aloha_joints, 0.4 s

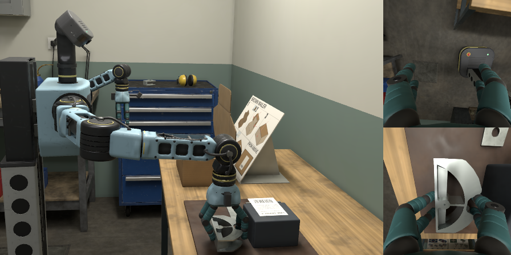R joints 90 79 -94 75 90 -86 0, 451 -554 40, 0 -1 -100, 100 -8 0, 57, tips 18 -25 130, 19 48 134, -19 55 132, -19 -27 131. L joints -52 66 77 139 97 -115 118, 262 394 137, 0 0 -100, 0 -100 0, 112, tips 19 66 131, 19 -66 131, -19 -66 131, -19 66 131. Torso joints 596. Base. Camera 145 -1464 538, 23 95 -23, 97 -23 3
[-0.913, 1.146, 1.336, 2.419, 1.687, -2.011, 2.054, 1.00, 0.019, 0.066, 0.131, 0.019, -0.066, 0.131, -0.019, -0.066, 0.131, -0.019, 0.066, 0.131, 1.569, 1.381, -1.642, 1.305, 1.578, -1.498, 0.008, 0.51, 0.018, -0.025, 0.130, 0.019, 0.048, 0.134, -0.019, 0.055, 0.132, -0.019, -0.027, 0.131, 0.596, 0.000, 0.000, 0.000]

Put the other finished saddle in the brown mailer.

[-0.914, 1.147, 1.335, 2.418, 1.686, -2.010, 2.053, 1.00, 0.019, 0.066, 0.131, 0.019, -0.066, 0.131, -0.019, -0.066, 0.131, -0.019, 0.066, 0.131, 1.669, 1.395, -1.538, 1.486, 1.565, -1.702, 0.174, 0.37, 0.018, -0.017, 0.127, 0.019, 0.041, 0.134, -0.019, 0.035, 0.134, -0.019, -0.009, 0.125, 0.596, 0.000, 0.000, 0.000]
